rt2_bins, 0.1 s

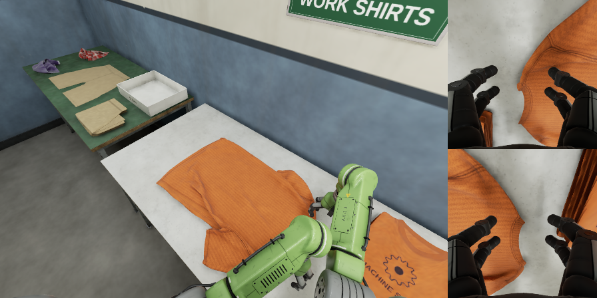R 457 -381 100, 0 0 -100, -75 -67 0, 75, tips 19 -46 146, 18 46 146, -18 46 146, -18 -46 146. L 300 -199 100, 0 0 -100, 75 66 0, 76, tips 18 46 147, 18 -46 147, -18 -46 146, -18 46 146. Base. Head 0 46. Camera 112 -7 831, 70 0 -72, 0 -100 0

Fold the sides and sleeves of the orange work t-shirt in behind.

0 128 128 128 128 128 128 102 128 128 128 128 128 128 128 128 128 128 128 128 128 128 128 128 128 128 102 128 128 128 128 128 128 128 128 128 128 128 128 133 146 121 128 128
